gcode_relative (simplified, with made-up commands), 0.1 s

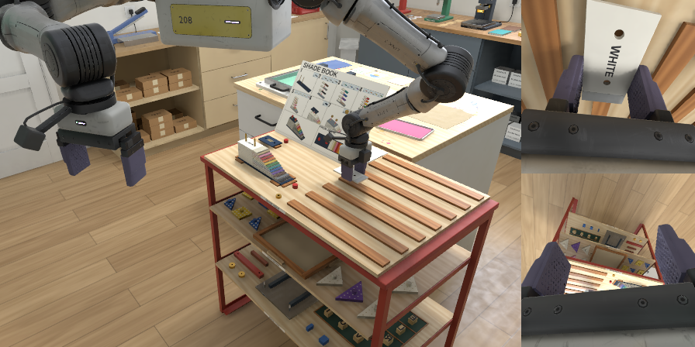R 594 57 438, 0 0 -100, 0 -100 0, 94. L -159 338 59, 0 0 -100, -84 54 0, 49. Base. Camera 1046 479 757, -81 -31 -51, -34 94 -3

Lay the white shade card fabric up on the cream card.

T2 G91 G1 X-2.2 Y-19.3 Z8.6 A0.0 B0.0 C0.0 S39.5
